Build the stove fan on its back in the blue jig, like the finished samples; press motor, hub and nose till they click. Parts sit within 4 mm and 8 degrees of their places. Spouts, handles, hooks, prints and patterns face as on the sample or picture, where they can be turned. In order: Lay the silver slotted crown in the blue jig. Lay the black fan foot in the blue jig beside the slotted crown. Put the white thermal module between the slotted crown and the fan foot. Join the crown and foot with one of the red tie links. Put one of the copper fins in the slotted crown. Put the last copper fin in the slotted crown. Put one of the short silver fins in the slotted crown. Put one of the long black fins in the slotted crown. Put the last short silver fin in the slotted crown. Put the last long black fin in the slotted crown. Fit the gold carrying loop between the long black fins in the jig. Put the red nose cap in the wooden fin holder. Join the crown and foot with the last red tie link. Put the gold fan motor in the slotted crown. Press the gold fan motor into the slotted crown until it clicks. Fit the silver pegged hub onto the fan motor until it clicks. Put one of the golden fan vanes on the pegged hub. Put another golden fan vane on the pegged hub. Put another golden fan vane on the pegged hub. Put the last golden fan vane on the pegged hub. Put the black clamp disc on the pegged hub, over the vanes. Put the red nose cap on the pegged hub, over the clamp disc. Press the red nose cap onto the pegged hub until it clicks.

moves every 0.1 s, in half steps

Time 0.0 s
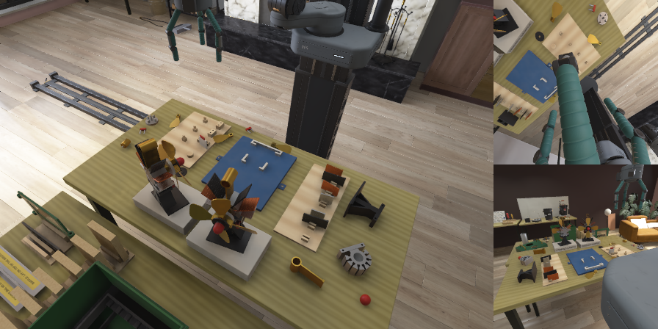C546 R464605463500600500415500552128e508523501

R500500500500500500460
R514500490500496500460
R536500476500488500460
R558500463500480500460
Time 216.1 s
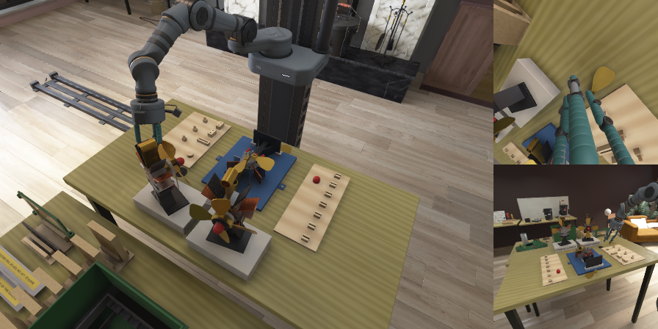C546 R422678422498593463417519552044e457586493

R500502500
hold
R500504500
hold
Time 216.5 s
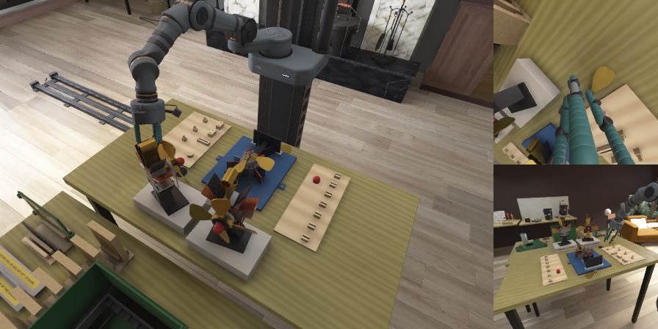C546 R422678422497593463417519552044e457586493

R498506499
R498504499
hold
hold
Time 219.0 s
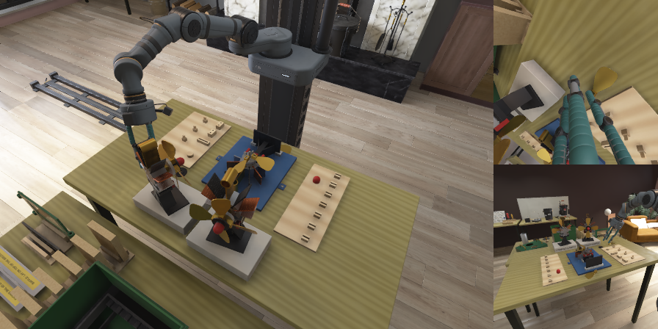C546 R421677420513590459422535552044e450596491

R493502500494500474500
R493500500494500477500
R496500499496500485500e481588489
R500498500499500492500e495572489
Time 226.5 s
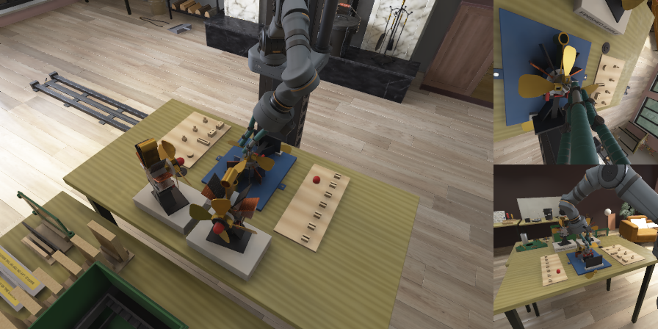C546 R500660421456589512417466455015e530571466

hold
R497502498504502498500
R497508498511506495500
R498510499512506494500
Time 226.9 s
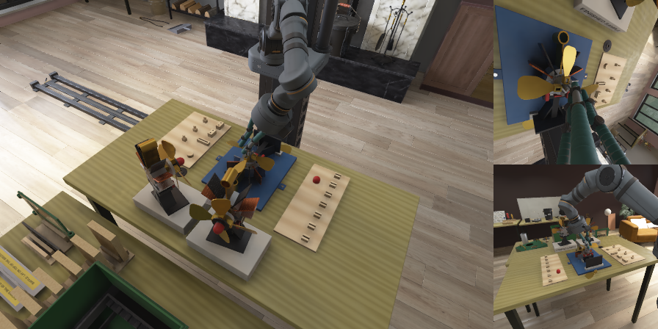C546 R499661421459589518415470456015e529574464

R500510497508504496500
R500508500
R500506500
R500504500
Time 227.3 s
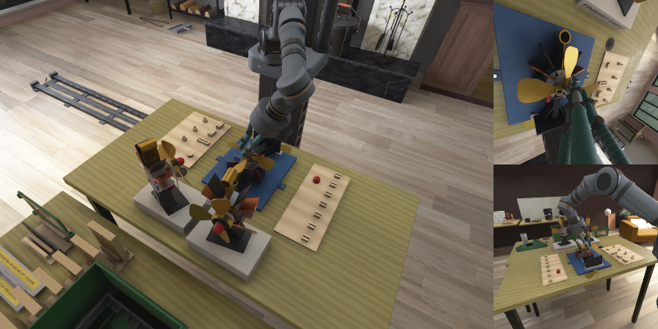C546 R499663421460589520414472457015e528577461

hold
hold
hold
R500506500
R500510500
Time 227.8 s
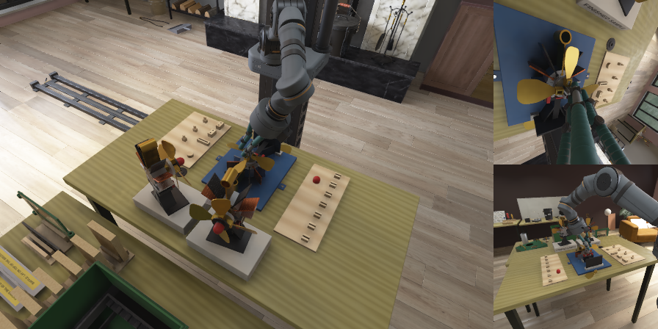C546 R499664421460590520414472456015e528577461

hold
hold
hold
R500502500500500500510
R500502500500500500509
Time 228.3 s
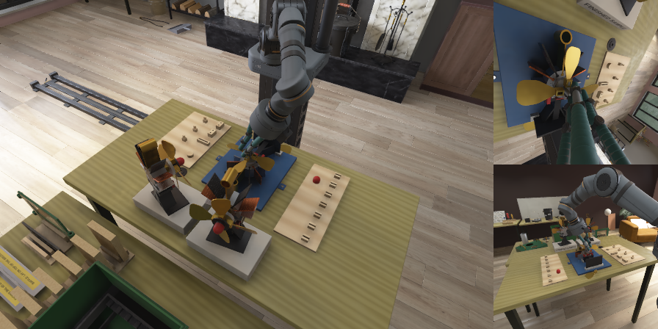C546 R499664421460590520414472457016e528577461

hold
hold
R501500498
hold
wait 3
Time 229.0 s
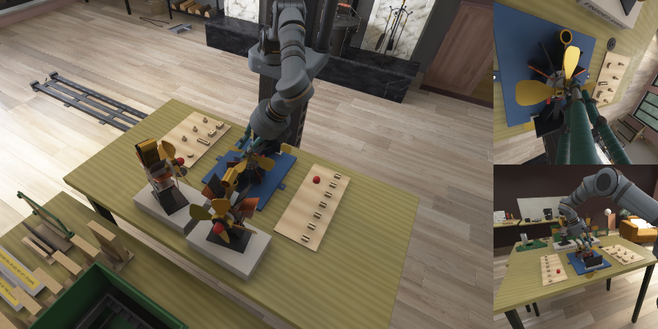C546 R499664421460589520414472457024e528577461

R502472501
R505444506495502497500
R518440530482510490500
R531456553470520484500
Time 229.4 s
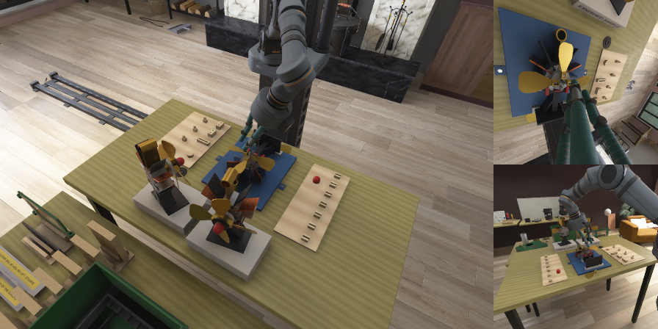C546 R501655423464592516412472461024e527569468

R537474562463524479500
R541488563464526478503
R541498563467526474500
R541500563468524473500
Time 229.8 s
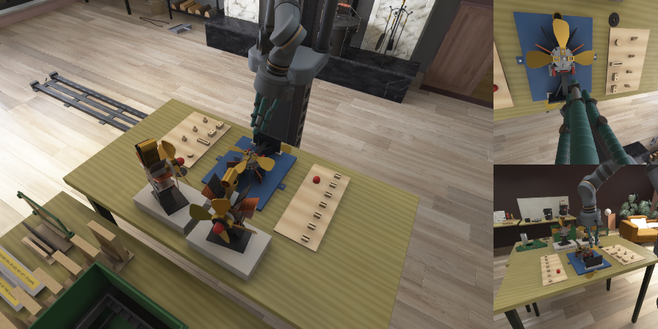C546 R510652436480598494403480485027e524552494

R540502565469524471500
R541504560472524470500
R533508547480520473500
R523510533487514481500
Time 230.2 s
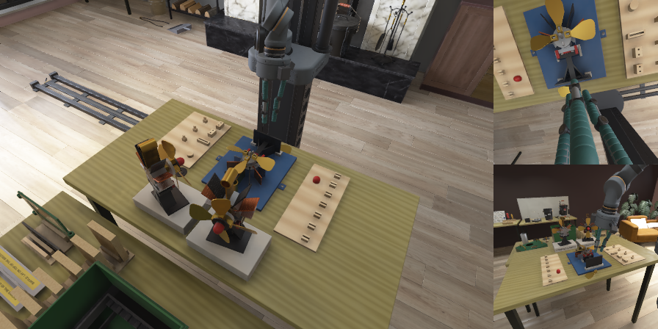C546 R518652449497596474400499505027e521547517

R519512525490510483500
R520512524489510485500e466500535
R512514518491508489500e442500520
R504516512494506491500e437500500
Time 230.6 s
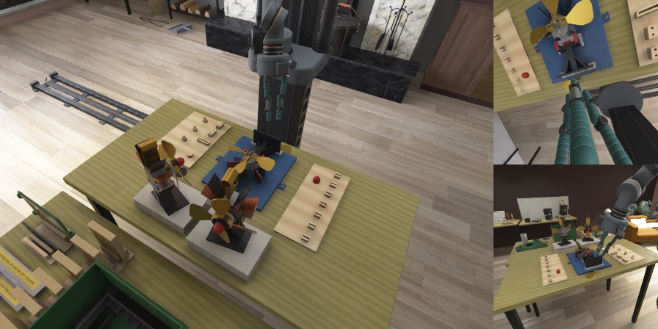C546 R522655454504594465401509513027e514547524

R508520510497504490500e448502490
R513520509496502492500e468502490
R514518508496502492500e481504492
R508518506495504494500e487504491
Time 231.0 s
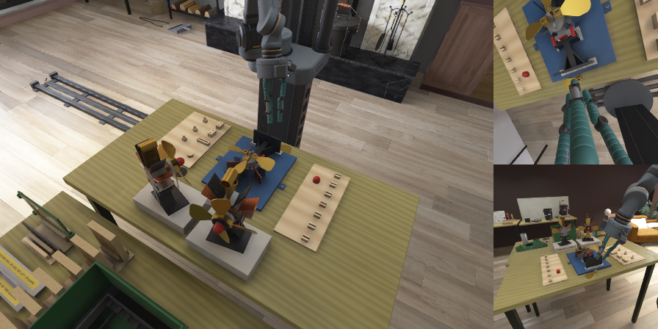C546 R524659456508592462402515515027e507547522

R507520505495504494500e490506490
R509522504497502493500e492508487
R507526500e495514479
R505530496e498520479
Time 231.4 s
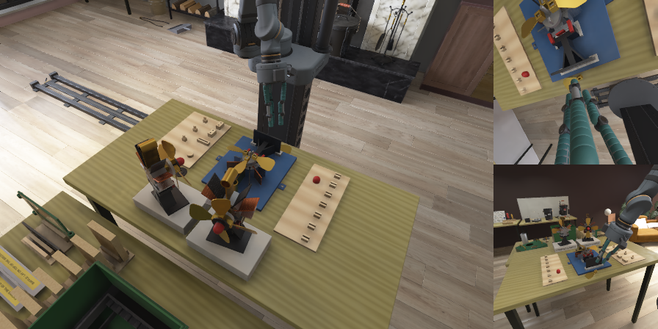C546 R525663456510591459403519517027e505549519

R503532495e498522486
R503530495
R503530495
R503538492
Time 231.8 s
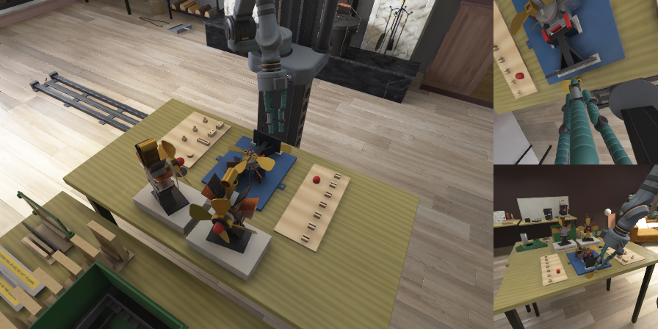C546 R526670455510591460403519517027e506555516

R502548490
R502536494
R501514498
hold
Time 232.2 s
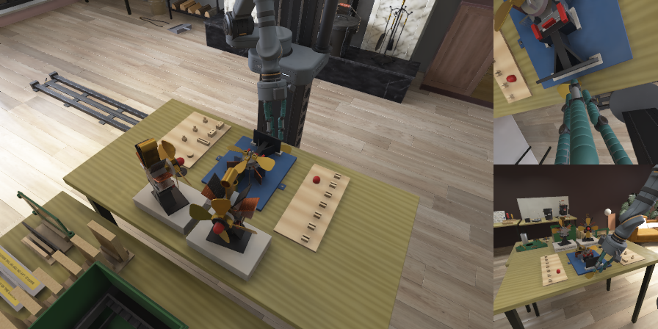C546 R526678454511591460403519517027e507562515

hold
R503518492
R505534486
R504526491
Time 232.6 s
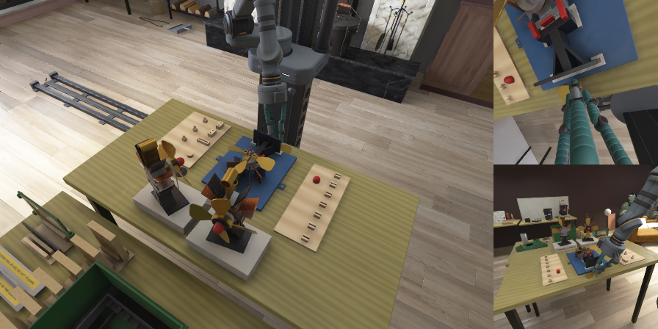C546 R527682452511591460403519517027e508566513

hold
hold
hold
R501506496498500499480
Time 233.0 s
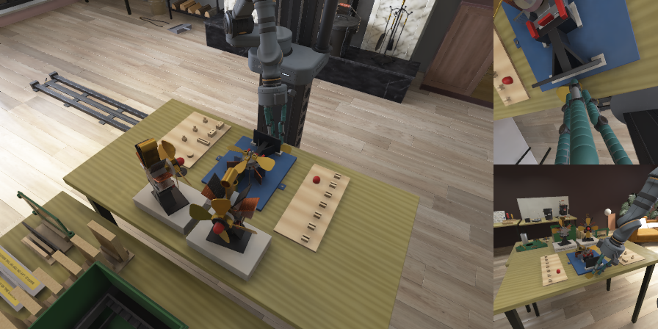C546 R527682452511591460403519517027e508566513

R501508496
hold
hold
hold
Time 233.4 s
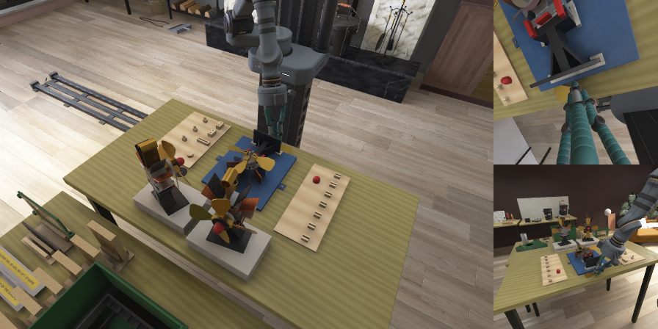C546 R527682452511591460403519517016e508566513

hold
hold
hold
hold
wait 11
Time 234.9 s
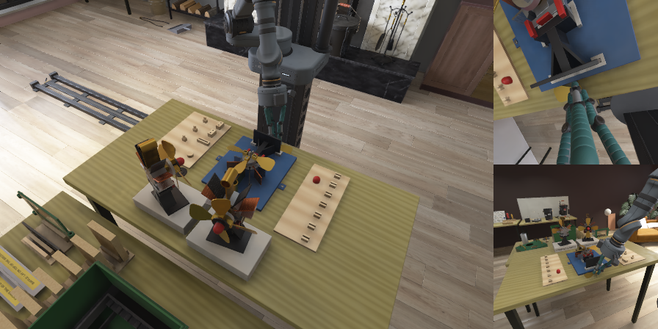C546 R527682452511591460403519517016e508567513

hold
hold
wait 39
R501504496500500500511
hold
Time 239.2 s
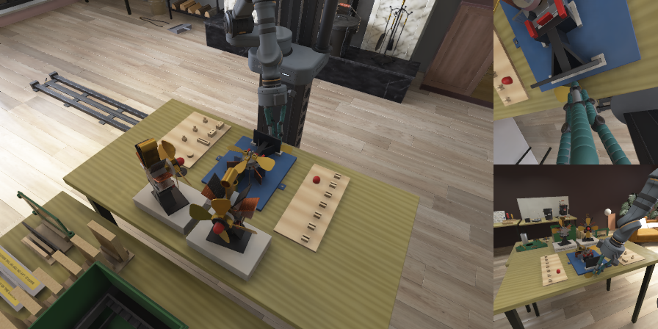C546 R527682452511591460403519517019e508566513

R501504496
hold
hold
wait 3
R500502497
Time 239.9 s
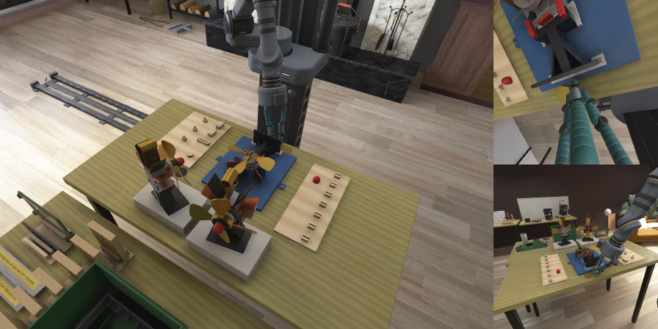C546 R527682452511591460403519517026e508566513

R500498500
hold
hold
R501498498498508499500
